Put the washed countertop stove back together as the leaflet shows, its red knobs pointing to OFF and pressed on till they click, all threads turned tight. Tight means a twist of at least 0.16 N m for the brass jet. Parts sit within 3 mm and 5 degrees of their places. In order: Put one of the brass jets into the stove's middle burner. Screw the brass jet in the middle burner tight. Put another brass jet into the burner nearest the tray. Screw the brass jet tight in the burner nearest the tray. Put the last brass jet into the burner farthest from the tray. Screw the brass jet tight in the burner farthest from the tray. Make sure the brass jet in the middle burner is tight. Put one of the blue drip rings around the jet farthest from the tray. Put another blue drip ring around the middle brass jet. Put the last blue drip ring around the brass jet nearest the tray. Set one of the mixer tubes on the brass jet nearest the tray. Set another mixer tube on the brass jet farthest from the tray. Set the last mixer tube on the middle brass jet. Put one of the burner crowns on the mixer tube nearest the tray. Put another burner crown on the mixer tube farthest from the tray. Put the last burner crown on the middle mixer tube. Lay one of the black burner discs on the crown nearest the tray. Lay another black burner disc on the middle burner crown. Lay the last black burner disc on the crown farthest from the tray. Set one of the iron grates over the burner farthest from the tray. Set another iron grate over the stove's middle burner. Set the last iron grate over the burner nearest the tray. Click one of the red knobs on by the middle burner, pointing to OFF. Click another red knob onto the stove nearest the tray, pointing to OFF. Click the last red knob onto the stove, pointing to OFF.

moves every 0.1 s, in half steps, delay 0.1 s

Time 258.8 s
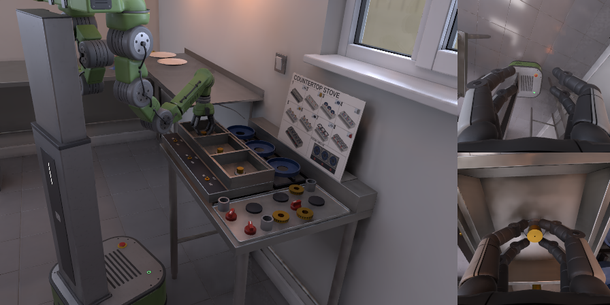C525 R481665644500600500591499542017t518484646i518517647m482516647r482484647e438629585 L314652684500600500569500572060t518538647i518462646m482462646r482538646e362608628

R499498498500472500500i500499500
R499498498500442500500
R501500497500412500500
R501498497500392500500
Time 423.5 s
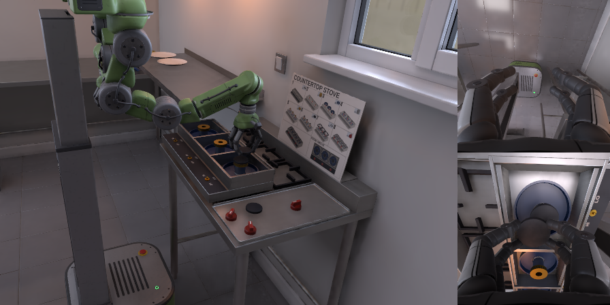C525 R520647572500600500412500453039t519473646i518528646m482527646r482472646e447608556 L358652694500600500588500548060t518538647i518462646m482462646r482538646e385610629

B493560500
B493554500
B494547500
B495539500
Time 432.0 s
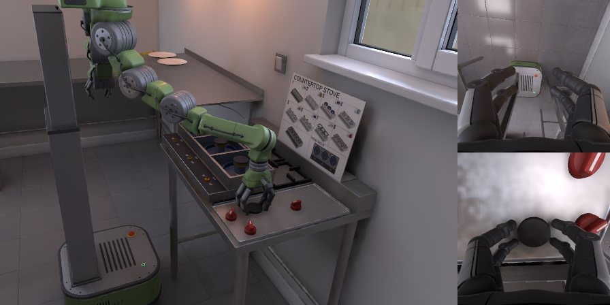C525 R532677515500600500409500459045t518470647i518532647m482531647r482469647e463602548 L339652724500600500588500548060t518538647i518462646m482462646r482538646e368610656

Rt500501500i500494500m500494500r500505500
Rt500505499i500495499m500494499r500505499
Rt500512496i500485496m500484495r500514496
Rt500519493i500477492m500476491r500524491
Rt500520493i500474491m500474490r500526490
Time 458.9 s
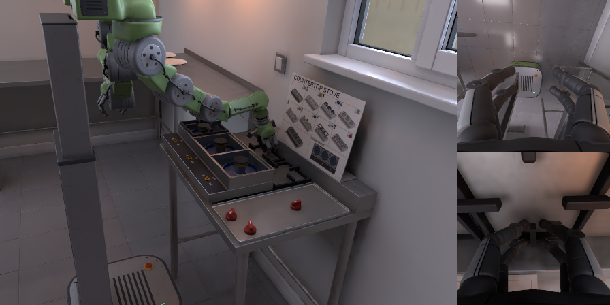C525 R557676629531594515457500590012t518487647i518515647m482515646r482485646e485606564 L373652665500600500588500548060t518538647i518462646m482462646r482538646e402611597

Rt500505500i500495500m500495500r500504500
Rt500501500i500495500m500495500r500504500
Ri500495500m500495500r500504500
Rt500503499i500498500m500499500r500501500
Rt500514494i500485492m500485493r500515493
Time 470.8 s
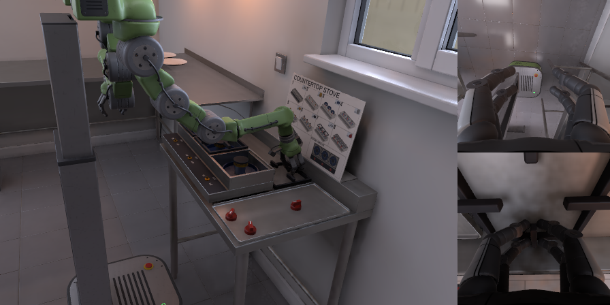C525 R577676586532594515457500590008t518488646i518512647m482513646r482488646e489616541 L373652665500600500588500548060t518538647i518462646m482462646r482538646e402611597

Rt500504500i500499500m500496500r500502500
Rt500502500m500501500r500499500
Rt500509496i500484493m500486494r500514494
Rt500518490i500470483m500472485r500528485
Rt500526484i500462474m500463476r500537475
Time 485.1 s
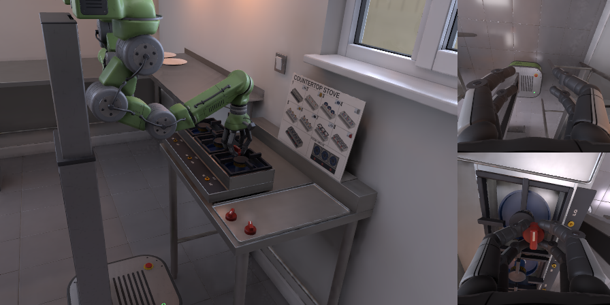C525 R510645560501600500429500429011t520488645i518515645m482513645r482486645e447606521 L373652665500600500588500548060t518538647i518462646m482462646r482538646e402612597

R400500567501410502500e471508488
R402500565501410502500e478500488
R401508564499410503500e486504493
R401516564501410504500i501464478m501465479r501536478e492510498
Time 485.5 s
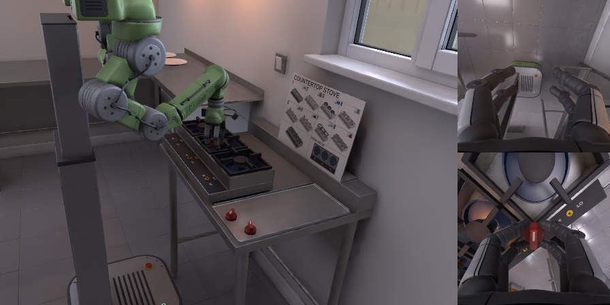C525 R488645576501600499493499400011t520488645i518515645m482513645r482486645e442607519 L373652665500600500588500548060t518538647i518462646m482462646r482538646e402612597

R407534559502416503500i501464478m501465479r501536478
R420550553501426502500i501464478m501465479r501536478
R443564538501448502500i501464478m501465478r501536478
R466570521501470502500i501464478m501465478r501536478
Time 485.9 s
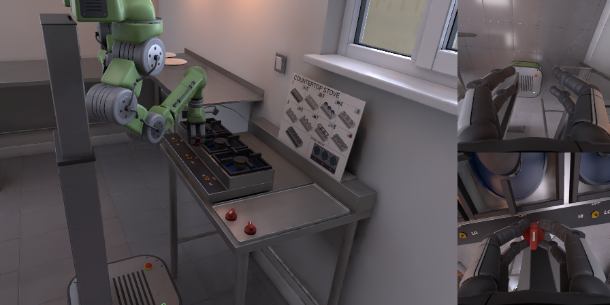C525 R473653586501600499540499408011t520488645i518515645m482513645r482486645e441612519 L373652665500600500588500548060t518538647i518462646m482462646r482538646e402612597

R484556508504486502500i501464478m501465479r501536478
R494536502i502464478m502465479r502536478
R498516501i502464478m502465479r502536478
R499506498i502464478m502465479r502536478
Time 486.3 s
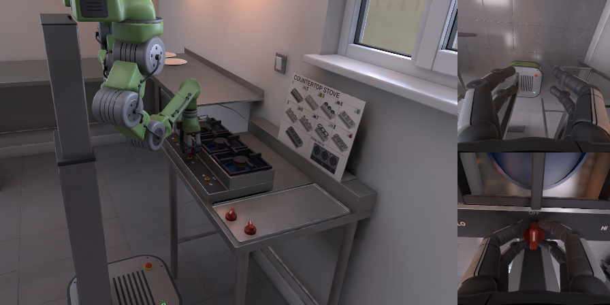C525 R470663588500600500548500413011t520488645i518515645m482513645r482486645e441617518 L373652665500600500588500548060t518538647i518462646m482462646r482538646e402612597

Ri502464478m502465479r502536478
Ri502464478m502465479r502536478
Ri502464478m502465479r502536478
Ri502464478m502465479r502536478
R502500499i502464478m502465479r502536478
R503502498i502464478m502465479r502536478
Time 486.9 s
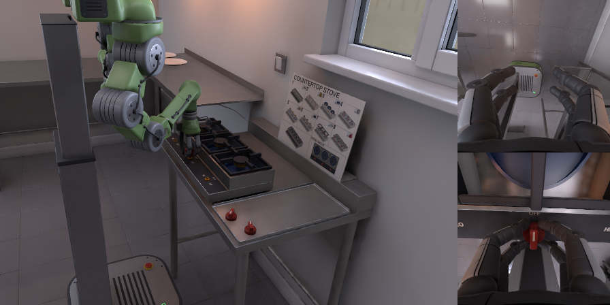C525 R470663588500600500548500412011t520488645i518515645m482513645r482486645e441617518 L373652665500600500588500548060t518538647i518462646m482462646r482538646e402612597

Ri502464478m502465479r502536478
Ri502464478m502465479r502536478
Ri502464478m502465479r502536478
Ri502464478m502465479r502536478
Ri502464478m502465479r502536478
R499502498500502500500i502464478m502465479r502536478
R499504498i502464478m502465479r502536478
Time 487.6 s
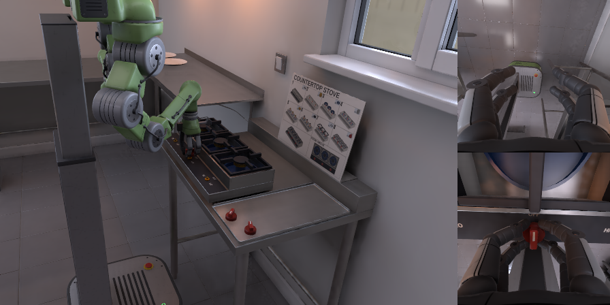C525 R470664588500600500548500412011t520488645i518515645m482513645r482486645e441617518 L373652665500600500588500548060t518538647i518462646m482462646r482538646e402612597

R499506498t497524487i502464478m502465479r502536478
R499508498i502464478m502465479r502536478
R499510498i502464478m502465479r502536478
R499510498i502464478m502465479r502536478
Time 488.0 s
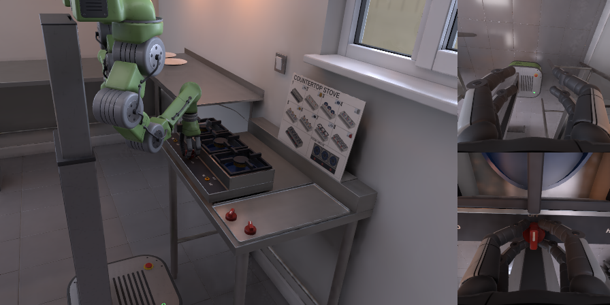C525 R470666588500600500548500412011t519487645i518515645m482513645r482486645e441618518 L373652665500600500588500548060t518538647i518462646m482462646r482538646e402612597

R499510498i502464478m502465479r502536478
Ri502464478m503465479r502536478
R499502498i503464478m503465479r502536478
Ri503464478m503465479r503536478
Ri503464478m503465479r503536478
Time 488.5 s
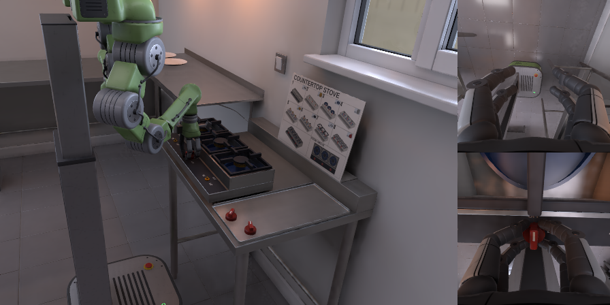C525 R470667588500600501548500412011t519487645i518515645m482514645r482486645e441618518 L373652665500600500588500548060t518538647i518462646m482462646r482538646e402612597

Ri503464478m503465479r503536478
R499506498i503464478m503465479r503536478
R499512498i503464478m503465479r503536478
R499518498i503464478m503465479r503536478
R499522498i503464478m503465479r503535478
R499524498t499525486m500464478
R499524498
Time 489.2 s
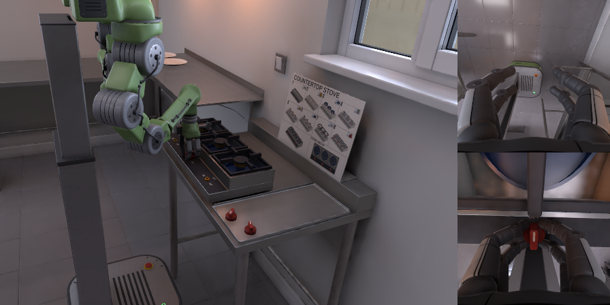C525 R470667588501600501547501412011t520488645i518515645m482514645r482487644e441619518 L373652665500600500588500548060t518538647i518462646m482462646r482538646e402612597

R499518498
R499506498
R499502498
hold
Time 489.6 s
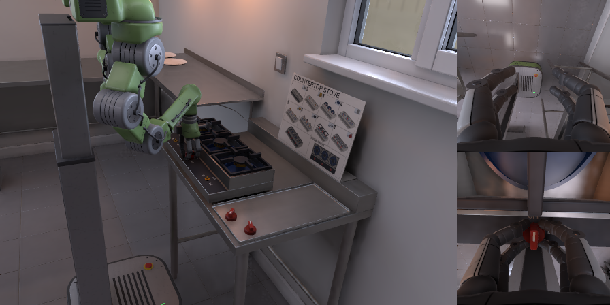C525 R470667588500600500548500412010t520488645i518515645m482513645r482487645e441618518 L373652665500600500588500548060t518538647i518462646m482462646r482538646e402612597

hold
hold
R499498498
R499494498
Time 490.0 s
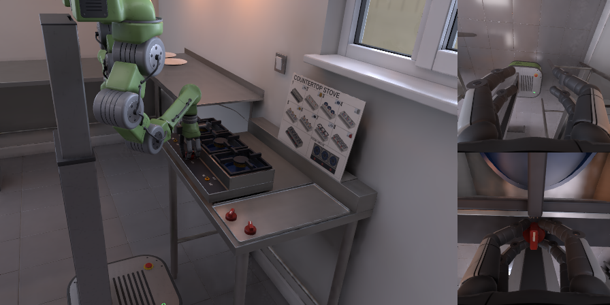C525 R470667588500600500548500412010t520488645i518515645m482513645r482487645e441618518 L373652665500600500588500548060t518538647i518462646m482462646r482538646e402612597

hold
hold
hold
R499498498
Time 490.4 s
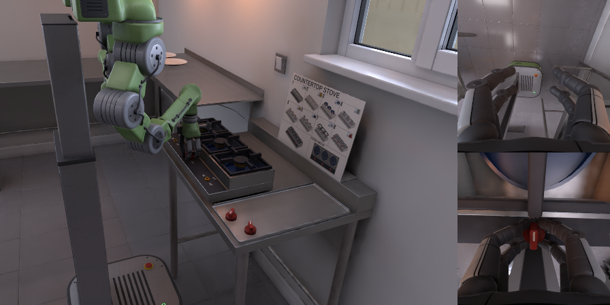C525 R470667588500600500548500412010t520488645i518515645m482513645r482487645e441618518 L373652665500600500588500548060t518538647i518462646m482462646r482538646e402612597

hold
hold
hold
R499500498
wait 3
Rt498523487i500465480m500466480r500534480
R499498498t499512495i500482492m500482492r500518492
R499496498t500499500i500499500m500499500r500501500
R499494498i500501500m500501500r500499500
Rt500499500i500501500m500501500r500499500
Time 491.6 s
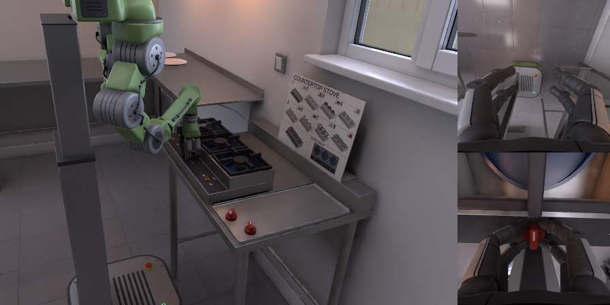C525 R470667588500600500548500412015t520485646i518517646m482515646r482484646e441618518 L373652665500600500588500548060t518538647i518462646m482462646r482538646e402612597

Rt500499499i500501499m500501499r500499499
Rt500498499i500502499m500502499r500498499
Rt499493500i500506500m500506500r500494500
Rt498492501i500507501m500508501r500492501
Rt498493501i500507501m500507501r500494501
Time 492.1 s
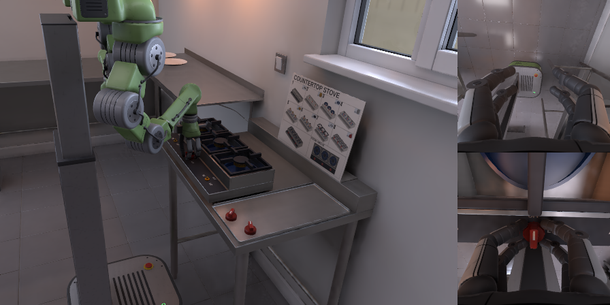C525 R470666588500600500548500412027t520479646i518522646m482521646r482479646e441618518 L373652665500600500588500548060t518538647i518462646m482462646r482538646e402612597

Rt499497501i500502501m500503501r500497501
hold
Ri500498500
hold
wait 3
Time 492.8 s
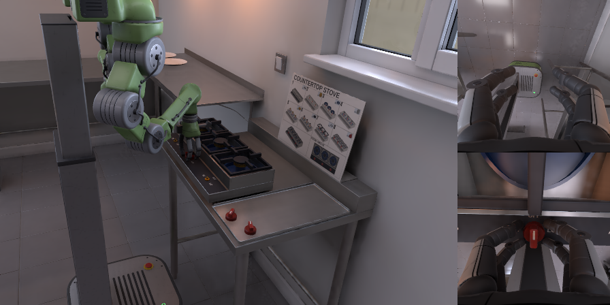C525 R470666588500600500548500412031t519476647i518524646m482524647r482476647e441618518 L373652665500600500588500548060t518538647i518462646m482462646r482538646e402612597

R501492497
R499480498t500499500i500501500m500501500r500499500
R503458498500502500500t500498500i500502500m500502500r500498500
R508432497500504500500
R524418489500512500500i500502500
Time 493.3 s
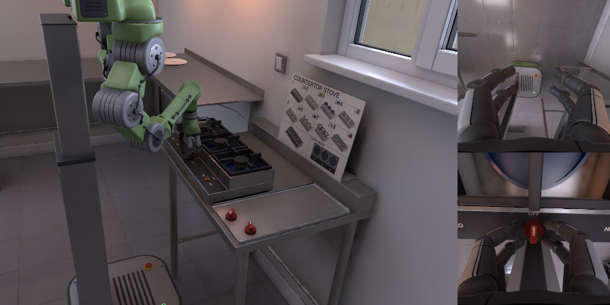C525 R470660587500600501547501412034t519475647i518525647m482525647r482475647e441614518 L373652665500600500588500548060t518538647i518462646m482462646r482538646e402612597

R546414479498522501500
R568428469498534501500e514460517
R587450461497544499500e517476518
R597474454499550498500e520488516
